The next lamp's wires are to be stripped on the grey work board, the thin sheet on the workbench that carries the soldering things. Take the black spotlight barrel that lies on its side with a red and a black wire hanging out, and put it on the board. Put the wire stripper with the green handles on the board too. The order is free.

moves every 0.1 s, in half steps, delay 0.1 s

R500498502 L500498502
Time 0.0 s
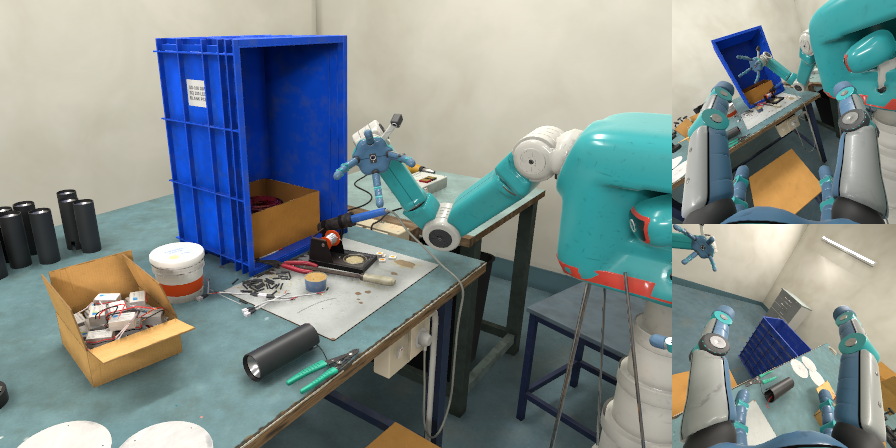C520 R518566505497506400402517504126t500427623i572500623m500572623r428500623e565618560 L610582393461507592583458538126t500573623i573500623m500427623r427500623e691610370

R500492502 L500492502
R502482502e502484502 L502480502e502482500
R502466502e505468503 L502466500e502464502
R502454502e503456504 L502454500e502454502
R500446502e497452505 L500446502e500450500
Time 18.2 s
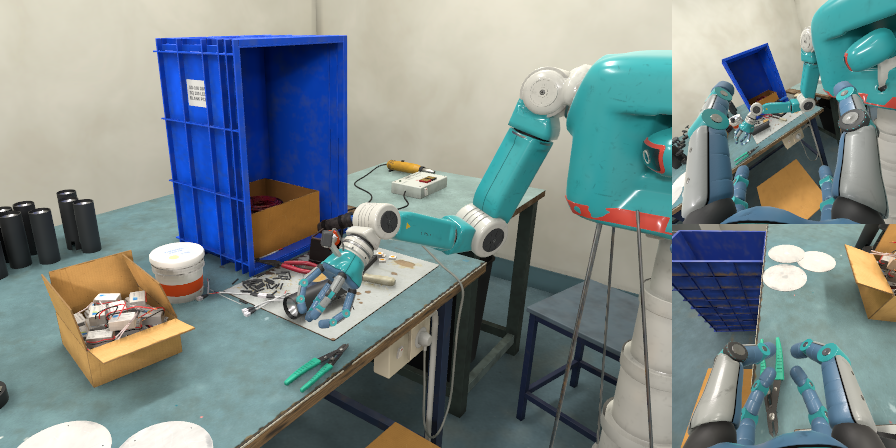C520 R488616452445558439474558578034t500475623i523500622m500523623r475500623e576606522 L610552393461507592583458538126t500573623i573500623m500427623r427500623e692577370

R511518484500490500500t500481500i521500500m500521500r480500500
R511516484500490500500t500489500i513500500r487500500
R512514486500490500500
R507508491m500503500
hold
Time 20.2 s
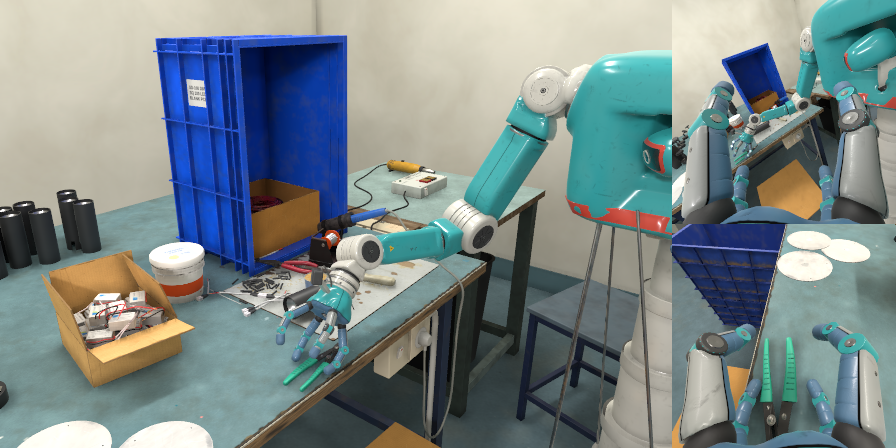C520 R485630445454557432464558573083t500452623i548500623m500548623r452500623e570603521 L610552393461507592583458538126t500573623i573500623m500427623r427500623e692577371

R505512505t500512500i488500500m500488500r512500500
R505514507t500512500i488500500m500488500r508500500
R503512508t500512500i488500500m500488500r496500500e508504497
R503510506t500512500i488500500m500498500
R503512506t500513500i488500500m500502500
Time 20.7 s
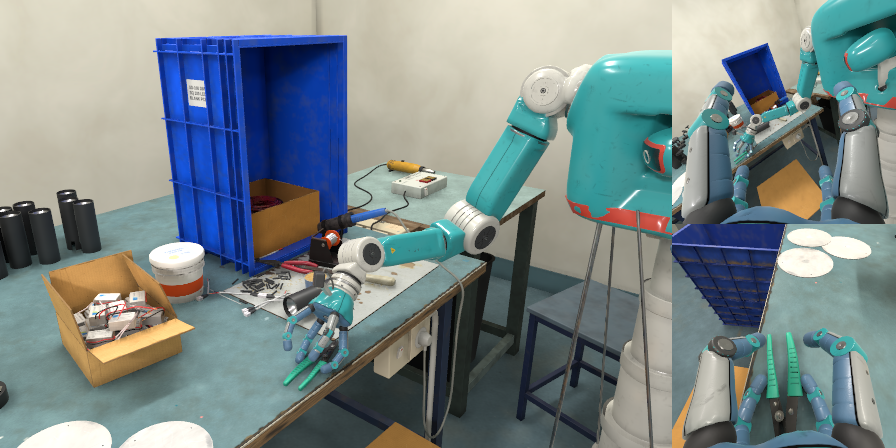C520 R485632445454557432464558573056t500467623i535500623m500536623r463500623e571603521 L610552393461507592583458538126t500573623i573500623m500427623r427500623e692577371

R503512508t500513500i487500500
R503514508t500507500i487500500
Rt500506500i494500500
R503514508t500502499i496500499m500499500r495500501
Rt500504498i496500497m500494499r505500500
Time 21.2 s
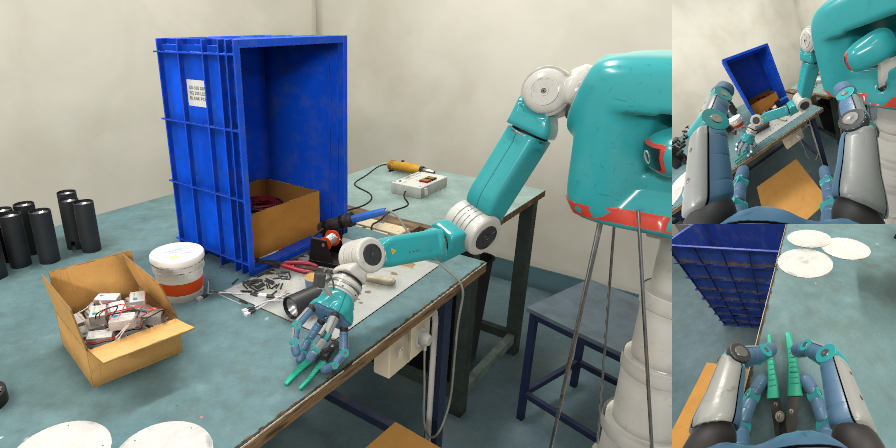C520 R485632445453556432464559573042t500481624i519500624m500537623r463500622e572603521 L610552393461507592583459538126t500573623i573500623m500427623r427500623e692577371

Rt500506497i491500496m500488498r510500499
Rt500507497i489500495m500487497r512500498
Ri492500496
Rt500506498i493500497m500490497r508500498
R500504502t500504499i496500499
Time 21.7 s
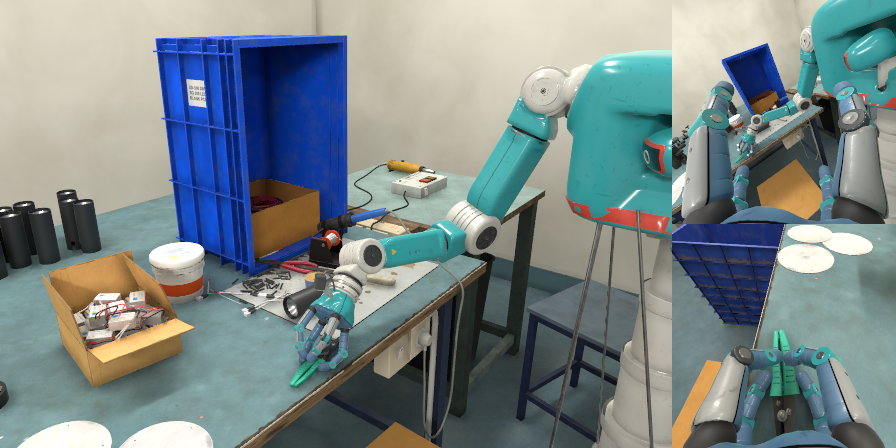C520 R486633446454557432465558573026t500489620i508500618m500528622r472500621e572604521 L610552393461507592583458538126t500573623i573500623m500427623r427500623e692577371

hold
Rt500500501i500500501m500494498r504500499
Rt500496502i507500503m500501500r498500501
Ri505500503m500499500r499500501
Rt500501499i499500499m500494498r504500499
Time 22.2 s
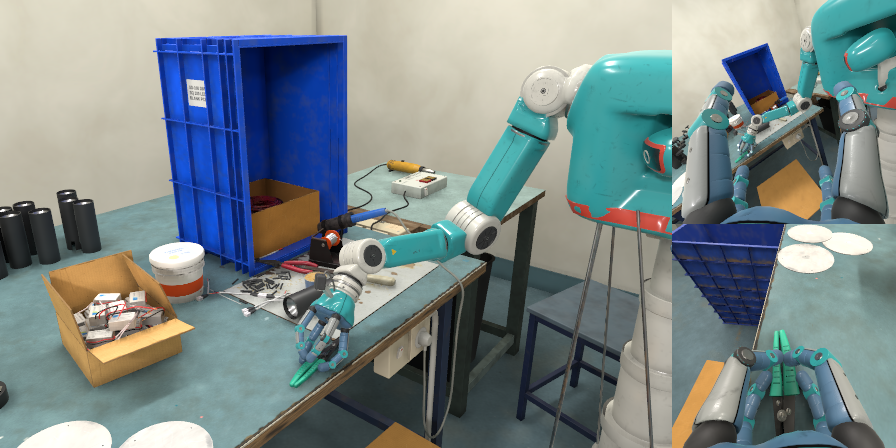C520 R486633446454557432465558573026t500489621i510500620m500529622r472500622e572604521 L610552393461507592583458538126t500573623i573500623m500427623r427500623e692577371

Rt500504498i494500497m500490497r507500498
hold
Rr507500498
Ri498500499
Rt500496501i505500502m500499500r499500500
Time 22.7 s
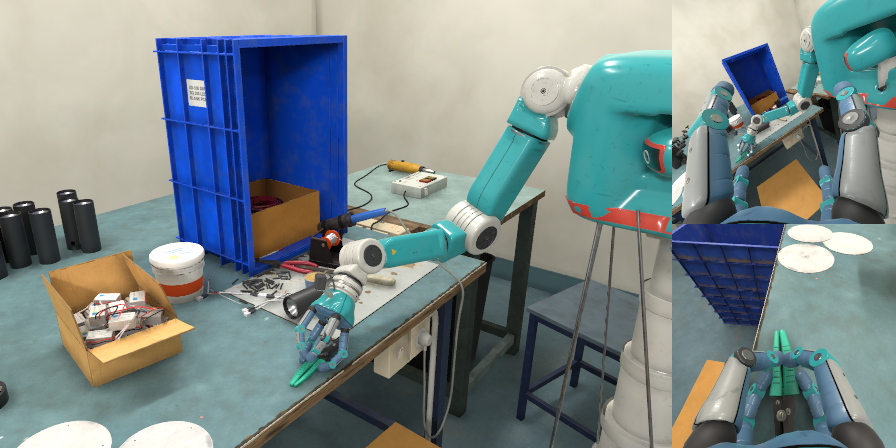C520 R486633446454557432465558573023t500491620i507500618m500528622r472500622e572604521 L610552393461507592583458538126t500573623i573500623m500427623r427500623e692577371

Rt500496502i507500503m500501500r498500500
Ri505500502m500499500r499500500
Rt500502499i497500499m500493498r505500499
Rt500505497i493500497m500490497r507500498
Rr507500498
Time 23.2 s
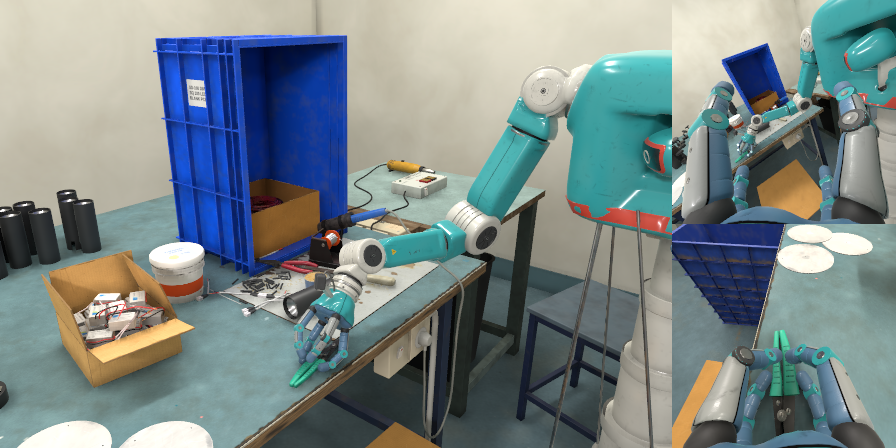C520 R486633446454557432465558573026t500489621i510500620m500528622r472500622e572604521 L610552393461507592583458538126t500573623i573500623m500427623r427500623e692577371

Rt500502499
Rt500500501i500500499m500494498r505500499
Rt500495503i506500503m500501500r498500501
Rt500496502
R500500502t500500499i501500501m500495499r503500499
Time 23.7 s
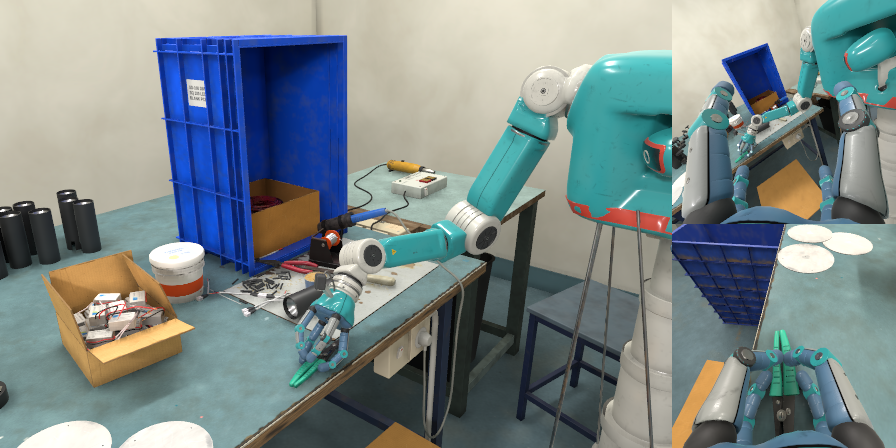C520 R486633446454557432465558573026t500489621i510500620m500529622r472500622e572604521 L610552393461507592583458538126t500573623i573500623m500427623r427500623e692577371

R500492502t500505497i494500496m500490497r507500497
R500482502i493500496
R500470500t500504499i494500497m500490497r509500497
R500460502t500502500i497500499r508500498
R501444508500502500500t500497502i505500503m500499500r500500501
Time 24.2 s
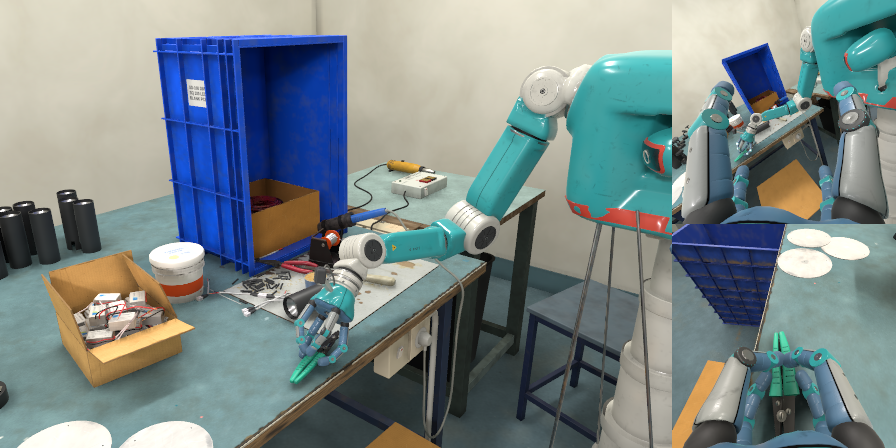C520 R486630446454557432464558573022t500492619i507500618m500527622r472500622e572604522 L610552393461507592583458538126t500573623i573500623m500427623r427500623e692577370

R505436517
R509448531500504500500r501500500
R510466537500506500500t500502499i497500498m500493498r508500497e515506518
R506482523t500505498i492500496m500489497r511500496
Rt500503498r511500497
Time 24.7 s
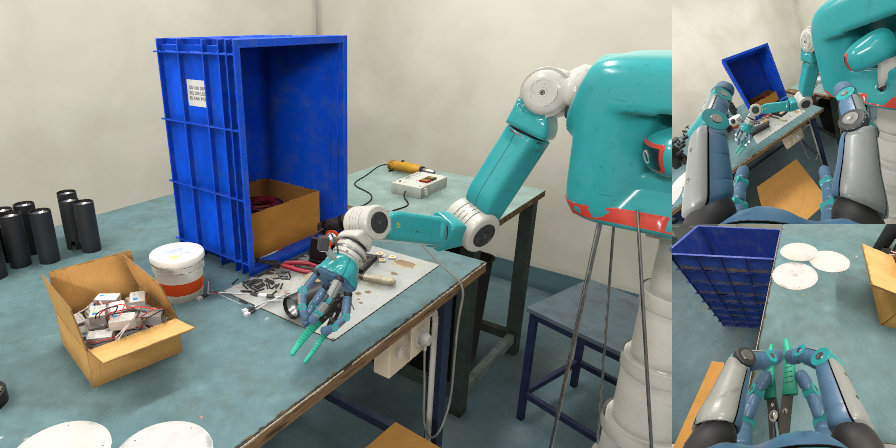C520 R487618453451557434467558575021t500491620i509500620m500525621r474500621e573604526 L610552393461507592583458538126t500573623i573500623m500427623r427500623e692577370

Ri496500498m500493498
Rt500491503i510500504m500507503r493500503
Ri510500505m500502504r501500504
Rt500492503i511500504r500500503
R507500503500498500500t500486501i516500502m500506501r495500501
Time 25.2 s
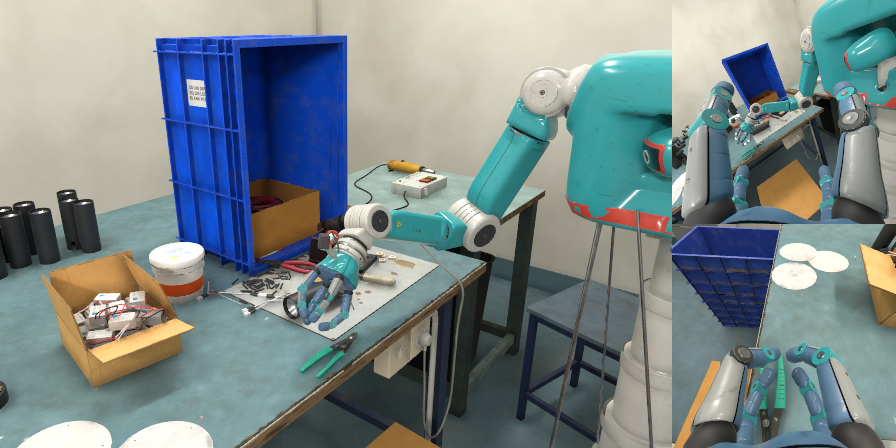C520 R488618453451558434467558575024t500484622i514500622m500522623r478500623e573604526 L610552393461507592583458538126t500573623i573500623m500427623r427500623e692577371

R517506507500496500500t500480501i521500501m500515500r485500500
R524508512500494500500t500475500i526500500m500523500r477500500
R526510512498492500500t500479500i523500500m500522500r479500500
R524508510498492500500
R524508510500494500500
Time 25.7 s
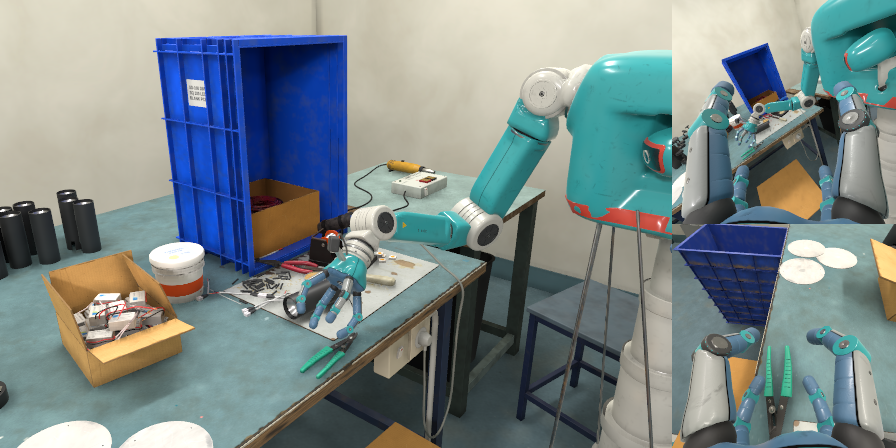C520 R493620455455557432463558573075t500455624i543500624m500544624r457500624e576605530 L610552393461507592583458538126t500573623i573500623m500427623r427500623e692577371

R517504507500496500500
hold
Rr499500500
hold
hold
R500514500
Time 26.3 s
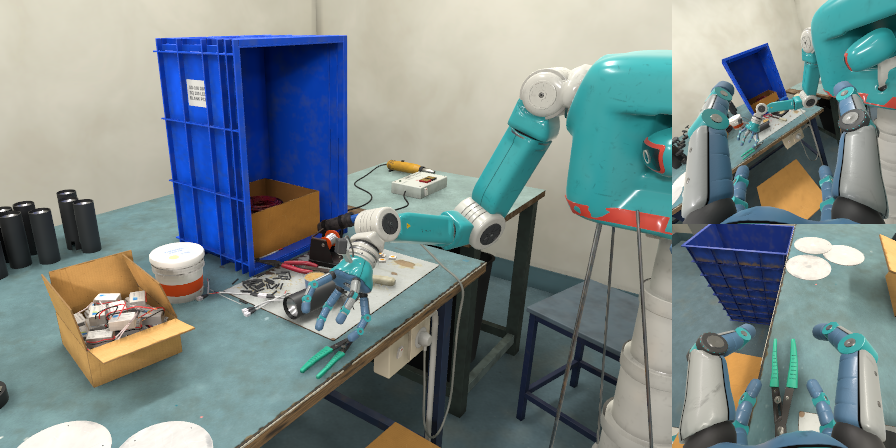C520 R495621456456557431461558572083t500452623i548500623m500548623r452500623e578605533 L610552393461507592583458538126t500573623i573500623m500427623r427500623e692577371

R498540498
R495552493
R492540487e499502480
R494522489e497502482
R497508494e497502492
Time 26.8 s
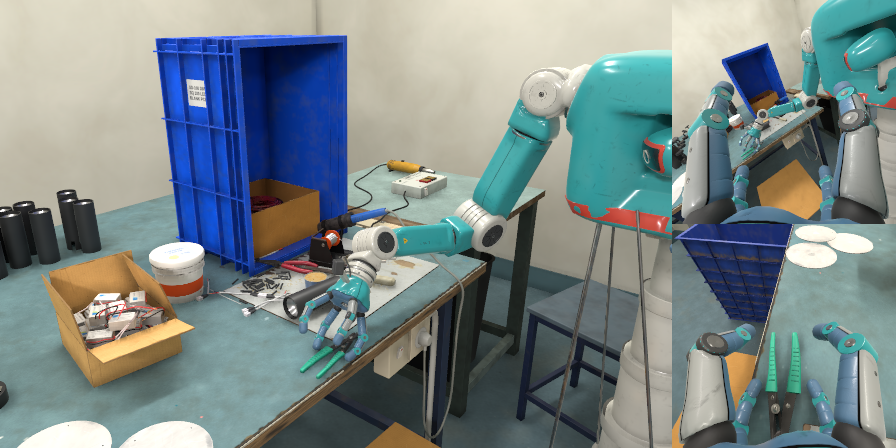C520 R494631454456557430461558572082t500452623i548500623m500548623r453500623e578606530 L610552393461507592583458538126t500573623i573500623m500427623r427500623e692577371

Rr498500500e500500498
Rr497500500
Rm500499500r501500500
Rm500485501r514500501
hold
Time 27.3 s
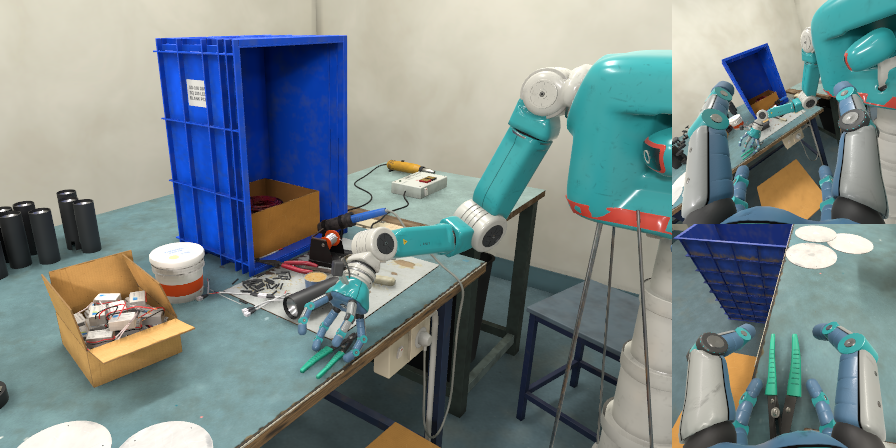C520 R493631453456557431461558572081t500452623i548500623m500546623r455500623e578606530 L610552393461507592583459538126t500573623i573500623m500427623r427500623e692577371

Rm501490501r509499501
Rm500493500r507500500
Rm499493499r507501500
Rm499492499r507501500
Rm499492499r507502500
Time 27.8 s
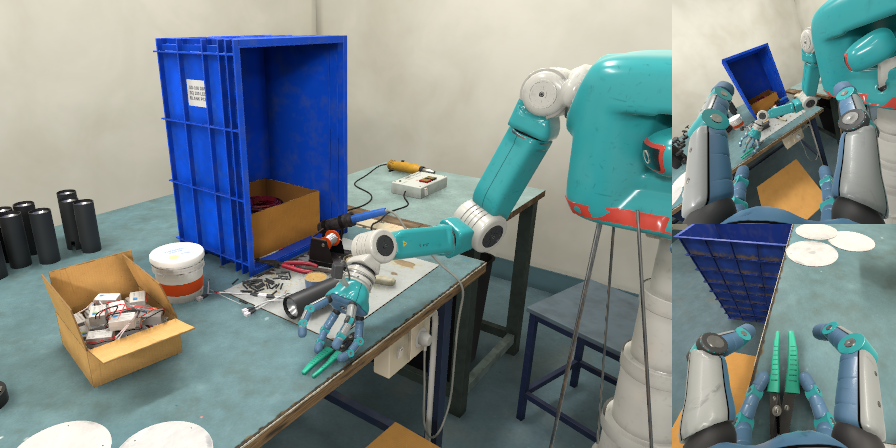C520 R493632453456557431462558572068t500452623i548500623m500533624r467500624e578606529 L610552393461507592583458538126t500573623i573500623m500427623r427500623e692577371

Rm498492500r507502500
Rm498493499r507503499
hold
hold
R500486502
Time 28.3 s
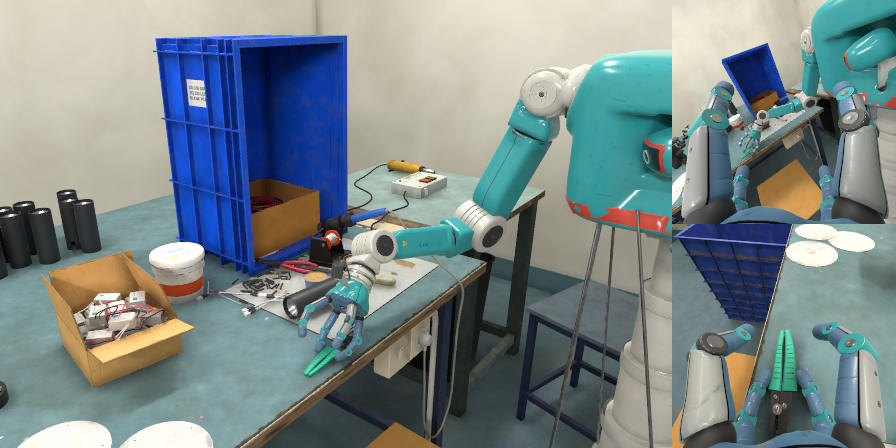C520 R493632453456557431462558572063t500452623i548500623m500528624r471500625e578606530 L610552393461507592583458538126t500573623i573500623m500427623r427500623e692577371

R500476502
R500470502
R501466504
R505464515500504500500
R507466527500510500500
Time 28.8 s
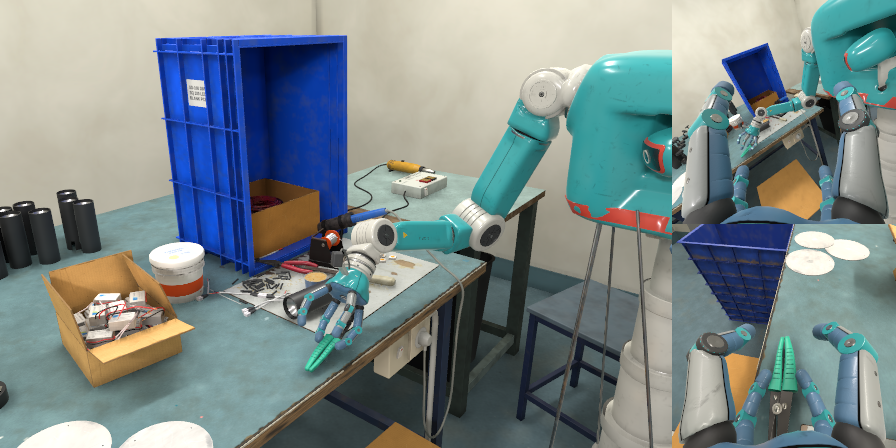C520 R493625454456557431462558572063t500452623i548500623m500528624r471500625e577605530 L610552393461507592583458538126t500573623i573500623m500427623r427500623e692577371

R506478521500508500500
hold
R500498502
hold
R502498502502498500500
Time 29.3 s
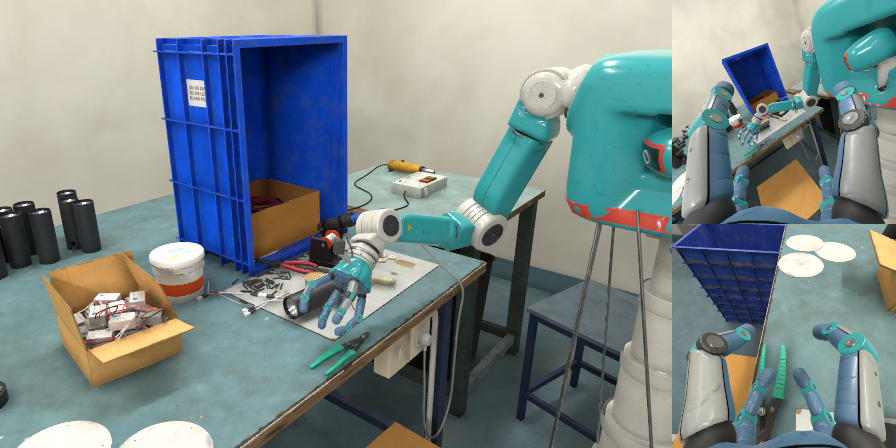C520 R494622458453557433465558574059t500452623i548500623m500525623r475500624e579606532 L610552393461507592583458538126t500573623i573500623m500427623r427500623e692577371

R502498500512492498500
R504498499521484494500e465488500
R504496499527480493500
R504496501529478493500
R504496501529478493500
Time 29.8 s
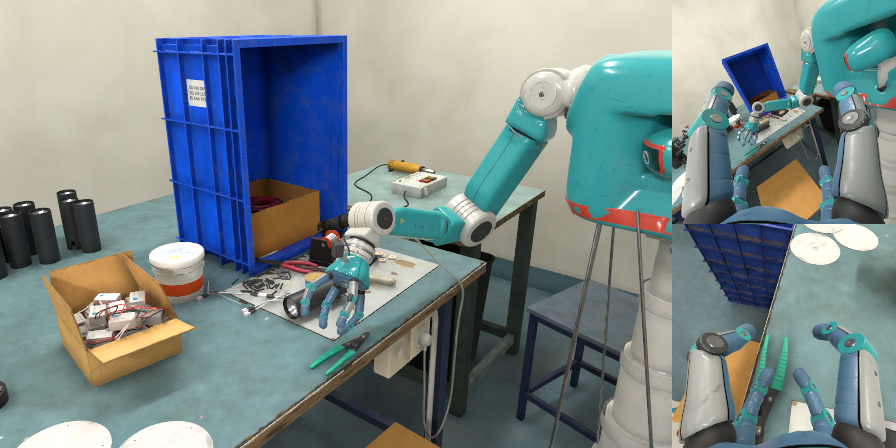C520 R495622457463570438458547578059t500452623i548500623m500524623r475500624e573603533 L610552393461507592583458538126t500573623i573500623m500427623r427500623e692578370

R504498499529478493500
R504496499529478493500
R504496499529478493500
R504496499529478493500
R504496499529480493500e461474474
